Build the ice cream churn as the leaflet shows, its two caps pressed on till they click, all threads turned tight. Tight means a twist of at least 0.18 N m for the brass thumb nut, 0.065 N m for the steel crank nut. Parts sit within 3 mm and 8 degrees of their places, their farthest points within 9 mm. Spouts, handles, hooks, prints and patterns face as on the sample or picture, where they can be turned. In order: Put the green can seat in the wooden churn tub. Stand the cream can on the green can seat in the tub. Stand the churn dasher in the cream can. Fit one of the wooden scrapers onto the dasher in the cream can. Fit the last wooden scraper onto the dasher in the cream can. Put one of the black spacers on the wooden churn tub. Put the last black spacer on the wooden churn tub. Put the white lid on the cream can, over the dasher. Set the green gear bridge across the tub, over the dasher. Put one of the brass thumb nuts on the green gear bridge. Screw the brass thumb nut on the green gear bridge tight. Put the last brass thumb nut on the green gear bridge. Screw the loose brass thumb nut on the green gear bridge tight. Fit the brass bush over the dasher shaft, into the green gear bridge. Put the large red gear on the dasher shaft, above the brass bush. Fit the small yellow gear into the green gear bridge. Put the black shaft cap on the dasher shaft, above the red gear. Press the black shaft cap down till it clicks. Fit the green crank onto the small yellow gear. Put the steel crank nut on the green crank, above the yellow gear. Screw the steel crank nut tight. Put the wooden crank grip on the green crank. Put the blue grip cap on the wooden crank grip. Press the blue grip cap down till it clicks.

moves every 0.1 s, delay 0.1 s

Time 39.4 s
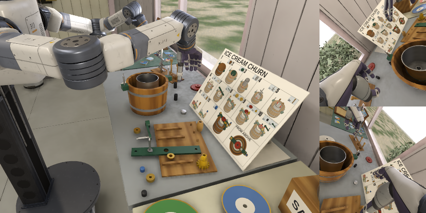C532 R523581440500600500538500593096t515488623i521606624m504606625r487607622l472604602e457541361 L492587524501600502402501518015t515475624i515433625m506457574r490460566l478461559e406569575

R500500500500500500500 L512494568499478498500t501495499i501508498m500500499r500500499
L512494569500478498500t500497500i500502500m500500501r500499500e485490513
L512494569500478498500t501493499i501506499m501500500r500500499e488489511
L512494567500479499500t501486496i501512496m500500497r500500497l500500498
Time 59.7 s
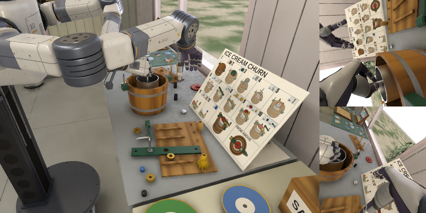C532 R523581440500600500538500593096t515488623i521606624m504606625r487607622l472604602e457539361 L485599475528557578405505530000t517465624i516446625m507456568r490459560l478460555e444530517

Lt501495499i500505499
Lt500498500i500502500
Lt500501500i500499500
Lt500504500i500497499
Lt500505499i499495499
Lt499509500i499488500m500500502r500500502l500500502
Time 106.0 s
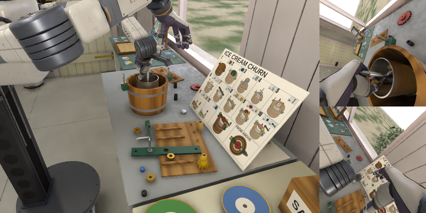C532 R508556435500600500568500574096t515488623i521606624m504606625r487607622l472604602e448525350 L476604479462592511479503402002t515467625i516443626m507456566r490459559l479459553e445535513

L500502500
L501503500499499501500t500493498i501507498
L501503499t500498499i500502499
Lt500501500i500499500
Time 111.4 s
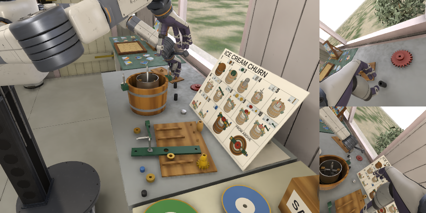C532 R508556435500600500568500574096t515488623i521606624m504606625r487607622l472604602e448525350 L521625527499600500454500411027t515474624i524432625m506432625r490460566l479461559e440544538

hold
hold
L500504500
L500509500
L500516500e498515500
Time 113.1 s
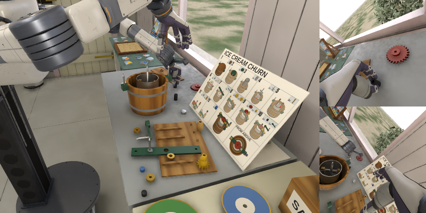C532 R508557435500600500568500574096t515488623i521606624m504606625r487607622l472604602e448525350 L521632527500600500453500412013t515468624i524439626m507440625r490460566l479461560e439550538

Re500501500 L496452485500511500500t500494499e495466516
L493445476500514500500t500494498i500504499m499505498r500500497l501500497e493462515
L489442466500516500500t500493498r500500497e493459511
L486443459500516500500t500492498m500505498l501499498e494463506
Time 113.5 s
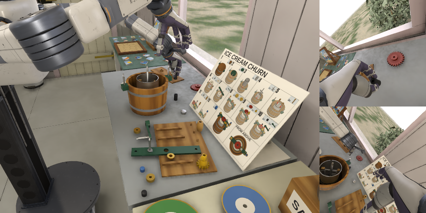C532 R508557435500600500568500574096t515488623i521606624m504606625r487607622l472604602e448526350 L520616522500600500443501418011t516466625i524439625m506441626r490460563l479461557e438540543

L485446454500516500500t500490497i499504499m500506498r500500497l500499498e495467501
L485449451500516500500t500489496m500506497l500500498e496469496
L485453452500516500500i499505498r500499497l500500498e497472493
L486458455500515501500l500499498e498474490
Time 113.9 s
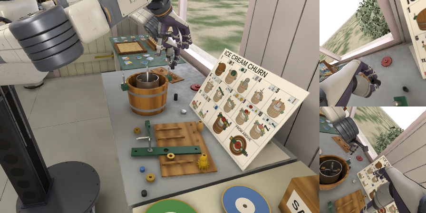C532 R508557435500600500568500574096t515488623i521606624m504606625r487607622l472604602e448525350 L513593503501600501425501434010t516465624i524439625m506441625r490460559l479460554e436524543

L488472464500512501500r500499498l500499498
L492489474500508501500
L495502485500504500500
L499504493499502500500i499504499r500499499l500499499
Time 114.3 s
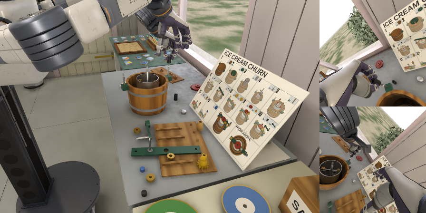C532 R508556435500600500568500574096t515488623i521606624m504606625r487607622l472604602e448525350 L509584491501600501417501445010t516466624i524440625m506441625r490459557l478459552e435520540

L500502498
hold
Lr499499499
L500500500501500500500
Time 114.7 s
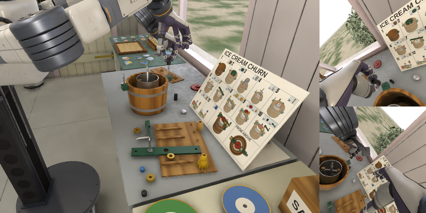C532 R508556435500600500568500574096t515488623i521606624m504606625r487607622l472604602e448525350 L509585489501600500416501446010t516465624i524440625m506441625r490458556l478458551e436520540

L500501500504500500500
L500502500507500499500
L499504499
L499506500
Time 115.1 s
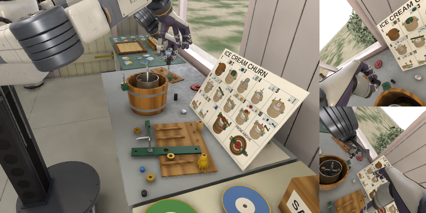C532 R508557435500600500568500574096t515488623i521606624m504606625r487607622l472604602e448525350 L509585490501600504416503446010t516465624i524440625m506441625r490457556l478458551e436520538

L500507500
L500507501
L500505500t499490497
hold
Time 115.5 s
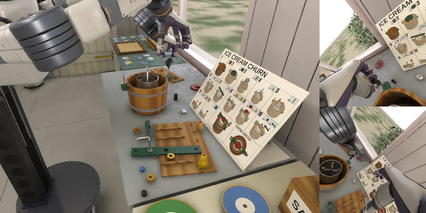C532 R508556435500600500568500574096t515488623i521606624m504606625r487607622l472604602e448525350 L509587490502600506416505446010t516465624i524440625m506441625r490457556l478458551e437521538

hold
hold
L500503500501500500500
L500507500
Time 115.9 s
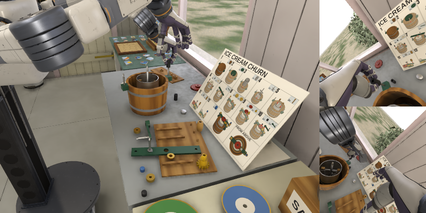C532 R508556435500600500568500574096t515488623i521606624m504606625r487607622l472604602e448525350 L509588490502600506416505446010t515466624i524440625m506441625r490457556l478458551e437521538

L500517499
L500524499
L500528500e504512497
L500524500
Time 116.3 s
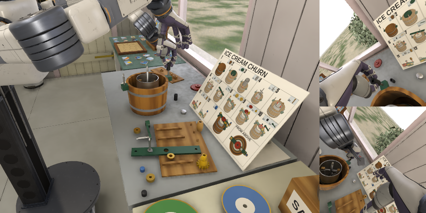C532 R508556435500600500568500574096t515488623i521606624m504606625r487607622l472604602e448525350 L509594489502600507416505446010t515466624i524440625m506441625r490457556l478458551e438525537

L500514500
hold
L500500500500500499500
hold
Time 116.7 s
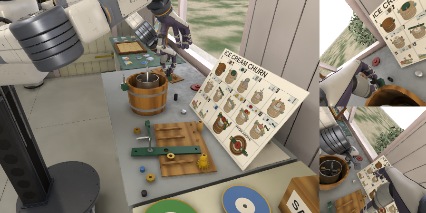C532 R508556435500600500568500574096t515488623i521606624m504606625r487607622l472604602e448525350 L509599489502600507416505446010t515466624i524440625m506441625r490457556l478458551e439527536

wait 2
Lt500495499i500502499m500503499
Lt501500500i500501500m500501500
Lt500502500i500498500m500498500
Lt500504500i500496500m500496500
Lt500504500i500495500m500495500
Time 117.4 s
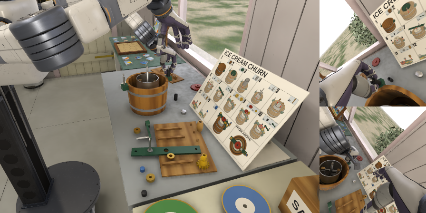C532 R508556435500600500568500574096t515488623i521606624m504606625r487607622l472604602e448525350 L509599489502600507416506446013t515467624i524439625m506440625r490457556l478458551e439527536

hold
Lt500502500i500499500m500497500r500502503l500501501
Lt500502500r500502506l501502505
L500494500i500499500r500501504l500502504
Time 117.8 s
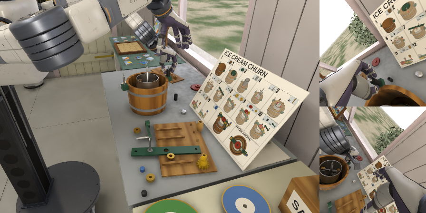C532 R508557435500600500568500574096t515488623i521606624m504606625r487607622l472604602e448525350 L509599489502600507416506446022t515471624i524434625m506435625r490459557l478459552e439527536

L500482500i500499500r500499505l501501506
L501470500500503500500t500502500i500498500m500497500r500500505l501501504
L501466501500507500500t500502500i500498500l501501504
L508470503500514501500m500498500l500500502e491485512
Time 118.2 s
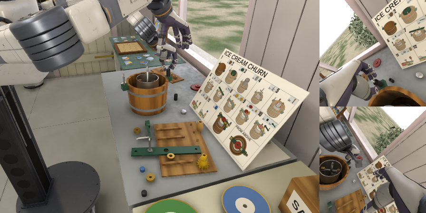C532 R508557435500600500568500574096t515488623i521606624m504606625r487607622l472604602e448525350 L509594489502600507415506447024t515473624i524433625m506434625r490459563l479461558e438524537

L519479507499523501500l500500501e491493517
L531492510498531501500r500500501e493504519
L537508513498536501500e496518519
L536523512498538501500e499528515
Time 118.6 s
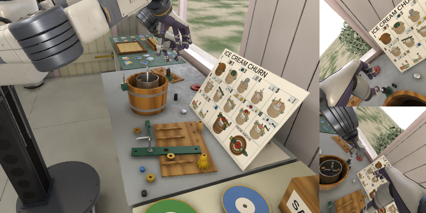C532 R508556435500600500568500574096t515488623i521606624m504606625r487607622l472604602e448525350 L517585492503600505403504477027t515474624i524432625m506432625r490459566l478461560e435523544

L530535510498538501500
L519542506498538501500
L508547503499538501500
L498548500499539500500
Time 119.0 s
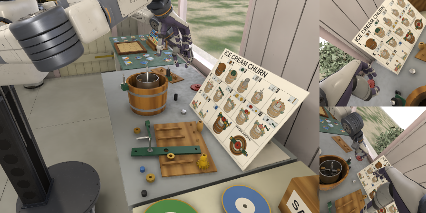C532 R508557435500600500568500574096t515488623i521606624m504606625r487607622l472604602e448525350 L526598495502600502403502526028t515474624i524432625m506432625r490459566l478461560e435538548

L491548498499538501500
L487546497499537501500
L485542496499535501500
L486536495500529501500
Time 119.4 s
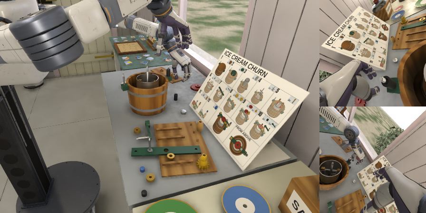C532 R508556435500600500568500574096t515488623i521606624m504606625r487607622l472604602e448525350 L523615494501600500427501568028t515474624i524432625m506432625r490459566l478461560e435555548

L490528497500521501500e502520488
L494519497501512500500
hold
L499504499
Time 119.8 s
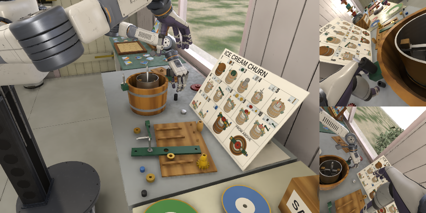C532 R508557435500600500568500574096t515488623i521606624m504606625r487607622l472604602e448525350 L520625493500600500446500584028t515474624i524432625m506432625r490459566l478461560e435561544

L500500501500500500500
hold
L500500500
L500504500
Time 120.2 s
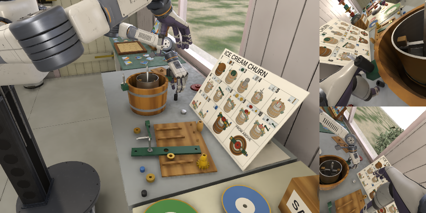C532 R508556435500600500568500574096t515488623i521606624m504606625r487607622l472604602e448525350 L519626493500600500446500584028t515474624i524432625m506432625r490459566l478461560e435561544

L500509500
L500515500
L500518500t500495500i500504500m500505500
L500519500
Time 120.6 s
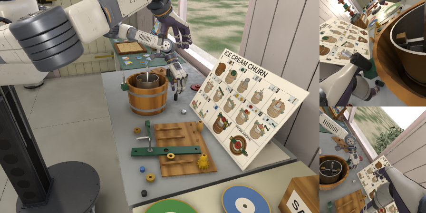C532 R508556435500600500568500574096t515488623i521606624m504606625r487607622l472604602e448525350 L519629493500600500446500584027t515474624i524432625m506432625r490459566l478461560e435564543

L500516501i500504500m500505500
L500510500t500496500i500504500m500505500
Li500504500m500505500
Lt500496500i500504500m500505500
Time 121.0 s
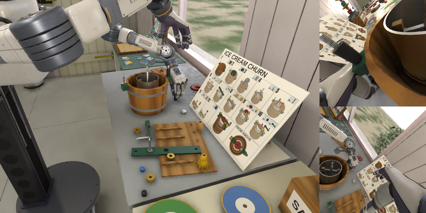C532 R508557435500600500568500574096t515488623i521606624m504606625r487607622l472604602e448525350 L519635493500600500446500584015t515468624i524438625m506439626r490459566l478461560e435566541

Lt500501500i500505500m500501500
Li500505500
L501495500t500496499i499500500m500503499
L501486500t501489497i499501499m500505498r500500498l500500498
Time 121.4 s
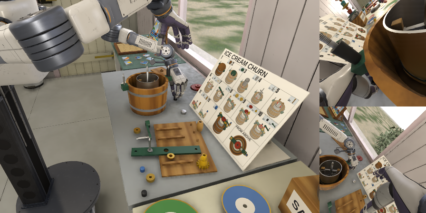C532 R508556435500600500568500574096t515488623i521606624m504606625r487607622l472604602e448525350 L519635493500600500446500584014t515470625i524442626m506440626r490459566l478461560e435566541

L504473501t501490498i499500499r500500497l501500497
L506461503i499503499r500500497
L508450504m499505498r500500497l501499497e504473505
L508439504t500492498i499504499r500500497e505466505
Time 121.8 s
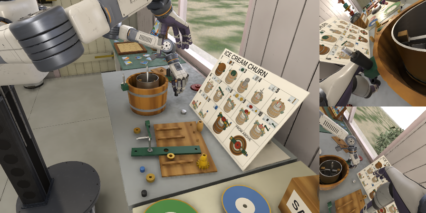C532 R508556435500600500568500574096t515488623i521606624m504606625r487607622l472604602e448525350 L521624493500600500446500584011t515467624i524440625m507441626r490459563l479461557e436559543

L505432503l501499498e504463506
L500428500r500500497l500500498e501462508
Re500501500 L491429496l500500498e497463512
L482431491t501491497i500504498r500499497l500500498e491463517
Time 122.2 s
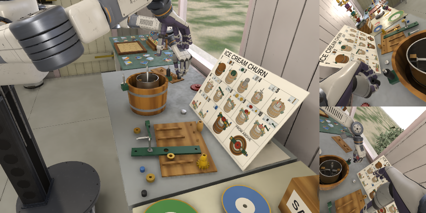C532 R508557435500600500568500574096t515488623i521606624m504606625r487607622l472604602e448525350 L522598494500600500446500584011t515467624i523440625m506441626r490459560l479460554e436545547

L468440486l500499498e488466522
L455452480r500499498e482470527
L444468475t501490497i499505499m500506497r500499498l500499499e479477529
L438481472l500499499e478480527
